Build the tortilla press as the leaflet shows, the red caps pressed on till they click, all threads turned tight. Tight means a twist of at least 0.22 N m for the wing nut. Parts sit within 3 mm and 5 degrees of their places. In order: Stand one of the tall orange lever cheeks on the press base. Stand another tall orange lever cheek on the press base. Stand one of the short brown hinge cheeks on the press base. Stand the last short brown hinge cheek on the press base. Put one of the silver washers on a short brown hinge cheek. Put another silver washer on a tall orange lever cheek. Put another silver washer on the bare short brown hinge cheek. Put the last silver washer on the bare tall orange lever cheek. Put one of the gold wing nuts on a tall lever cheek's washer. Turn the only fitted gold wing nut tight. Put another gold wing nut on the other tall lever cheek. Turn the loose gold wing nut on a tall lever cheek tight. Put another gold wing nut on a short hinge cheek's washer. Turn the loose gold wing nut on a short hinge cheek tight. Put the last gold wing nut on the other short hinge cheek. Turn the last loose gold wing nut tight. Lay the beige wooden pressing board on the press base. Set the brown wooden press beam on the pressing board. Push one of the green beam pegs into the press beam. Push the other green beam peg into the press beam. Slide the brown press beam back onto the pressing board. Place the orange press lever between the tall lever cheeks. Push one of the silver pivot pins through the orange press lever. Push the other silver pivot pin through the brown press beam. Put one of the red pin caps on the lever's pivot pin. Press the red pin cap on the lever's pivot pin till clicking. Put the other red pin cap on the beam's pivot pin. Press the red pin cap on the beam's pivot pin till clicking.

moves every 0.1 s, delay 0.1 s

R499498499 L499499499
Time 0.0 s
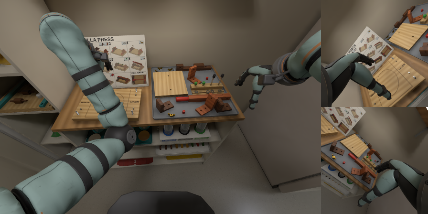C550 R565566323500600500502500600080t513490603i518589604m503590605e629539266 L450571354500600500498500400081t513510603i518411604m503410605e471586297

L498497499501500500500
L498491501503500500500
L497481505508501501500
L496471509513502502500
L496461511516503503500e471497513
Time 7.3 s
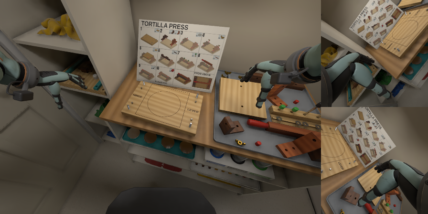C553 R567565318501600500501500600080t513491604i518588605m503589605e631529255 L428578326500600500456500410081t513510603i518411604m503410605e370528249

R547513527500495494500t500512500i500488500m500488500
R551515529501495494500t500511500i500489500m500488500
R552515530502494494500t500511500i500489500m500488500
R551515530502494494500t500505500i500498500m500498500
R551515530501494493500t501520497i500488498m500494499
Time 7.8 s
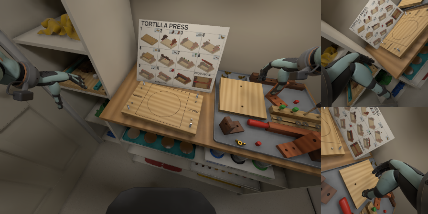C553 R593573333510599501491500600048t513508605i518569606m503569605e632530248 L428578326500600500456500410081t513510603i518411604m503410605e370528249

R551516530501494493500t500503500i500496500m500496500
R551516530502495494500i500499500m500497500
R551515530502495494500t501514497i500490498m500493499
R550515530502494493500t500499500i500501500m500499500
R549515529502494493500i500502500
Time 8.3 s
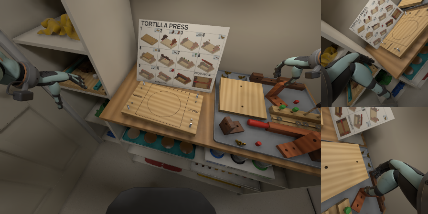C553 R622582351521598504480501598032t513518604i518561605m504564605e632539254 L428578326500600500456500410081t513510603i518411604m503410605e370528249

R546515528502495494500
R532519520502496496500
R516521510502498497500
R505512503
hold
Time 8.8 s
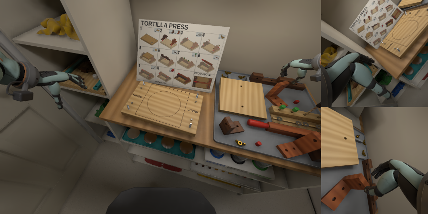C553 R643593363529595508472500596035t513516604i518563605m503563605e629551265 L428578326500600500456500410081t513510603i518411604m503410605e370528248

hold
hold
hold
hold
hold
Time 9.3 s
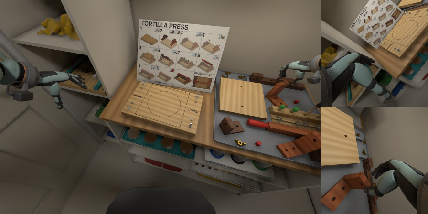C553 R643594363530595509472500596035t513516604i518563605m503563605e629551265 L428578326500600500456500410081t513510603i518411604m503410605e370528249

R499497499
hold
hold
hold
R499509499
R500520498
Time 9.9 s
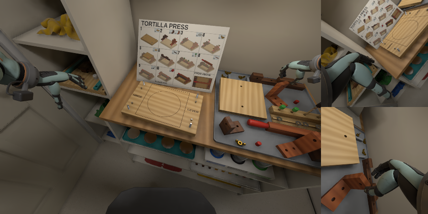C553 R643593363530595509472500596035t513516604i518563605m503563605e629551265 L428578326500600500456500410081t513510603i518411604m503410605e370528249

R500521498
R500517499
R499509499
hold
hold
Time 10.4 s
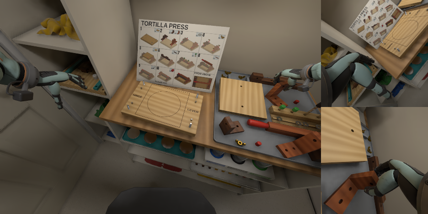C553 R643603363529595509472500596035t513516604i518563605m503563605e628555265 L428578326500600500456500410081t513510603i518411604m503410605e370528248

R500498499t500502500i500498500m500497500
Rt500508500i500492500m500492500
Rt500512500i500489500m500488500
Rt500511500i500489500m500490500
Rt500506499i500497499m500498499
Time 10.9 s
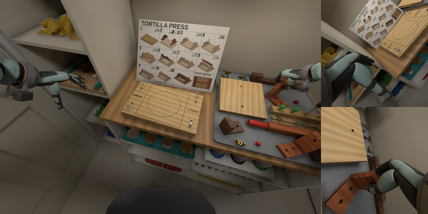C553 R643603363530595509472500596018t513524604i518555605m503555605e628556266 L428578326500600500456500410081t513510603i518411604m503410605e370528249

Rt501513495i499493497m500497498
Rt503523490i499488494m500494496
Rt503523490i499486494m500492496
Rt502523491i500484495m500491497
Rt502522491i500484495
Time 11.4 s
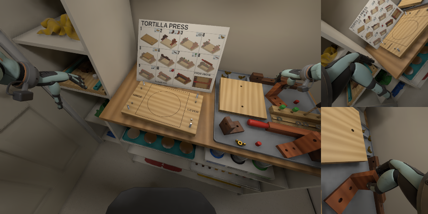C553 R643603363530595509472500596014t514527603i517554604m503554604e628556265 L428578326500600500456500410081t513510603i518411604m503410605e370528248

Rm501491497
hold
hold
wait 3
R500497498
hold
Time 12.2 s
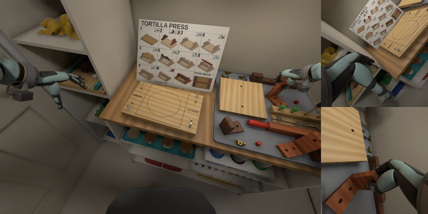C553 R643603363530595509472500596014t513527604i518553605m504554605e628556265 L428578326500600500456500410081t513510603i518411604m503410605e370528248

hold
R499498499
R499496499
R499485499
R496472498e501485500
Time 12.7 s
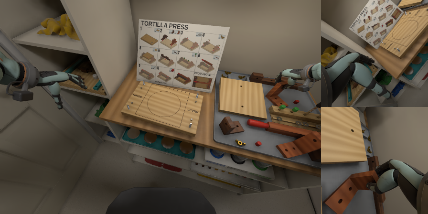C553 R643602363530595509472500596014t513527604i518553605m504554605e628555265 L428578326500600500456500410081t513510603i518411604m503410605e370528248

R485463494500503500500
R473458490500505500500
R462461487499507500500
R454467485499508500500t501523491
R449476484500509500500
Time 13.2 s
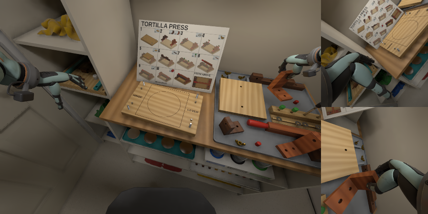C553 R630583359531595506480500598014t513527604i518553605m504554605e630544262 L428579326500600500456500410081t513510603i518411604m503410605e370528249

R445485483500510501500
R444492482500510501500
R443496482500509500500
R443498481499509500500
R443498481499510501500
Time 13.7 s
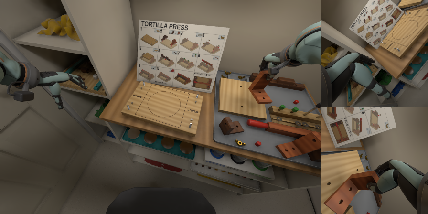C553 R600578350532595501498500600014t513526604i518553605m504554605e629540264 L428579326500600500456500410081t513510603i518411604m503410605e370528249

R442499482500510501500
R442500482500509500500
R443501482499509500500
R443502482499509500500
R443502482500509500500
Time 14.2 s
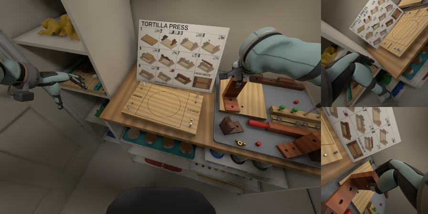C553 R568579340531595495516500599014t513526604i518553605m504554605e619540281 L428579326500600500456500410081t513510603i518411604m503410605e370528249

R444503482500509501500
R446504482500509501500
R451507483500509500500
R468514488500506501500
R485518494
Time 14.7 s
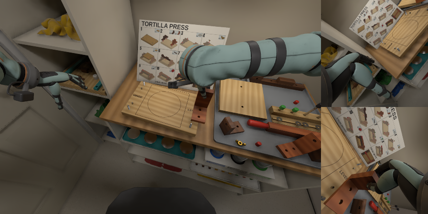C553 R539583331530595490532499595014t513526604i518553605m504554605e594529300 L428579326500600500456500410081t513510603i518411604m503410605e371528249

R497512497500501501500
R501504499
R501499499
hold
hold
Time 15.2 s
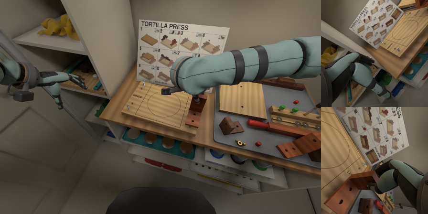C553 R537588330529595490534500594014t513526604i518553605m504554605e588531303 L428579326500600500456500410081t513510603i518411604m503410605e370528248

hold
hold
R502499500
hold
hold
hold
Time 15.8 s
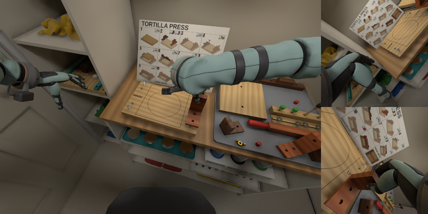C553 R537588331529595490534500594014t513526604i518553605m504554605e589531303 L428579326500600500456500410081t513510603i518411604m503410605e370528249

R500501499
R499504499
R500503499
hold
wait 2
R500499499
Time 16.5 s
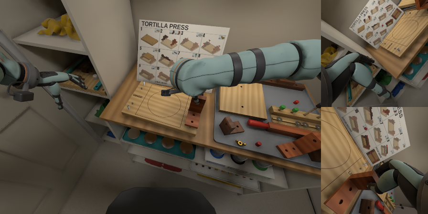C553 R536590331529595490534500594014t513526604i518553605m504554605e589532303 L428579326500600500456500410081t513510603i518411604m503410605e370528249

R500501499
R500503499
R501504499e502509501
R501504499
R501503498
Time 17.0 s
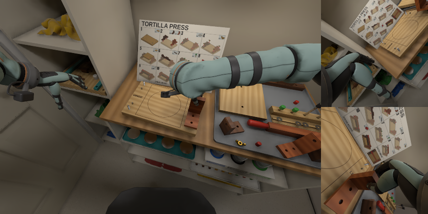C553 R536592331529595490533500594014t513526604i518553605m504554605e588534304 L428579326500600500456500410081t513510603i518411604m503410605e370528249

R501503498501500501500
R501503498
R501503498
R501504498
R501504499
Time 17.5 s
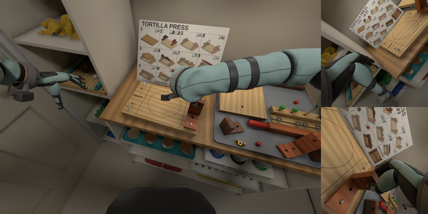C553 R536594330529595491533499594014t513526604i518553605m504554605e589536304 L428579326500600500456500410081t513510603i518411604m503410605e370528249

R501504499
R501503498
R501503498
R501502499
hold
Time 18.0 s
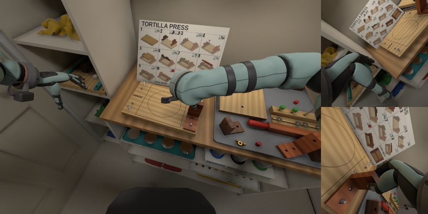C553 R536597330529595491533499594014t513526604i518553605m504554605e589538304 L428579326500600500456500410081t513510603i518411604m503410605e370528249

hold
R500499498
hold
R501499498t501512496i500492497m500496498
Rt500499500i500499500m500499500
Ri500501500m500501500
Rt500498500i500501500m500501500
Rt500498500i500502500m500502500
Rt500497500i500502500m500502500
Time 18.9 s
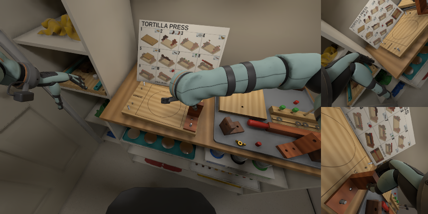C553 R536597330529595491533499594019t512525604i518556605m504556605e589539304 L428579326500600500456500410081t513510603i518411604m503410605e370528248

Rt500494500i500506500m500506500
Rm500505500
Ri500503500m500503500
Rt500498500
R501491499
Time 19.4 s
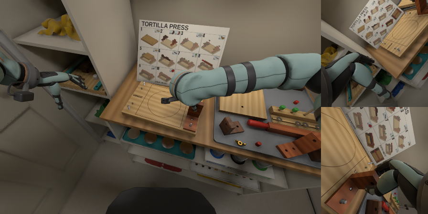C553 R536597330529595490533499594030t512519604i518561605m504562605e589539304 L428579326500600500456500410081t513510603i518411604m503410605e370528249

R501479499
R505473497500493502500t501497501i500502500m500502500e514493493
R513476493500483503500e535509485
R520485490501475504500e547525477
R524494489500470505500
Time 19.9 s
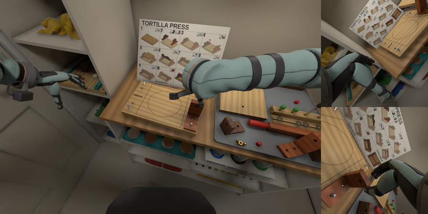C553 R540587329527596496516500599035t513516605i518563605m503563605e596536300 L428579326501600500456500410081t513510603i518411604m503410605e371528248

R525500488499468505500
R525501488500468504500
R525501489499468504500
R524501489498467504500
R524501489498467504500
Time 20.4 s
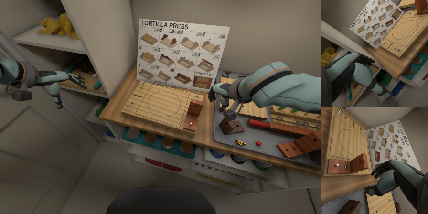C553 R552587323517598508456500590035t513515605i518563605m503563605e623549276 L428578326500600500456500410081t513510603i518411604m503410605e370528248

R524501490497467504500
R524500490496467504500
R523500491496468503500
R523501491496468502500
R523501491495467502500
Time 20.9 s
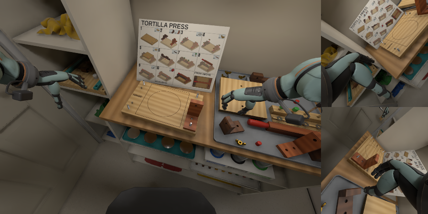C553 R565588318505600509412500547035t513515605i518563605m503563605e633542252 L428578326500600500456500410081t513510603i518411604m503410605e370528249

R523500491495467502500
R523500490495467501500
R520501490496470500500
R516501492497476499500
R510500495497484499500
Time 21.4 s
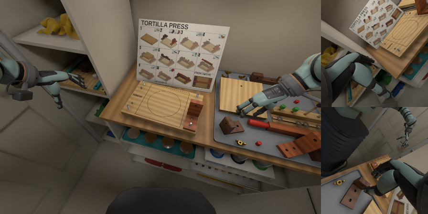C553 R577589313499600502400499491035t513515605i518563605m503563605e633545252 L428578326500600500456500410081t513510603i518411604m503410605e370528249

hold
R500499498
hold
hold
hold
hold
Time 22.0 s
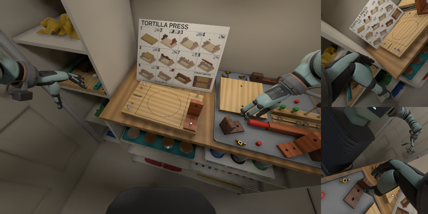C553 R579589312500600500402500481035t513515605i518563605m503563605e633546255 L428578326500600500456500410081t513510603i518411604m503410605e370528249

hold
R499499499
hold
R500499498
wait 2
B498493500
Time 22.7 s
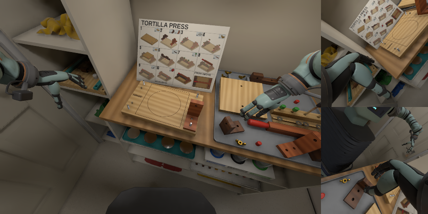C553 R579589312500600500402500481035t513515605i518563605m503563605e633546255 L428578326500600500456500410081t513510603i518411604m503410605e370528249

B495482500
B492470501
B489459501
B486450501
B485444501
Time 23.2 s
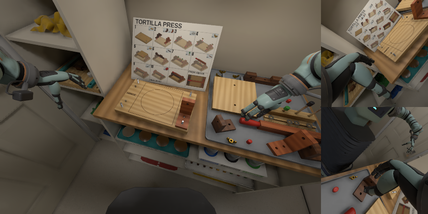C553 R580589312500600500402500481035t513515605i518563605m503563605e635546253 L429578326501600500456500410081t513510603i518411604m503410605e372528248

B484442501
B484442501
B485445501
B486450501
B488458501
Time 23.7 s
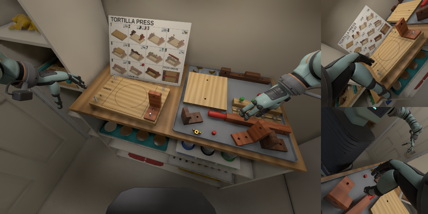C553 R578589312500600500402499481035t513515605i518563605m503563605e632546255 L428578326500600500456500410081t513510603i518411604m503410605e369528249

B492469501
B495481500
hold
hold
hold
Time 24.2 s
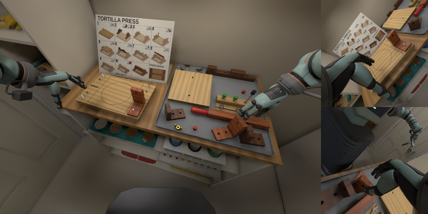C553 R577589312499600500402499481035t513515605i518563605m503563605e631547256 L427578326500600500457500410081t513510603i518411604m503410605e368528249

hold
hold
hold
hold
hold
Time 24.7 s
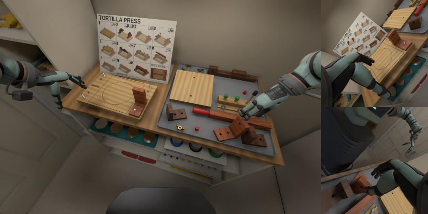C553 R579589312500600500402500481035t513515605i518563605m503563605e633546255 L428578326500600500456500410081t513510603i518411604m503410605e370528249

hold
hold
R497506499
R495513499
R497509499
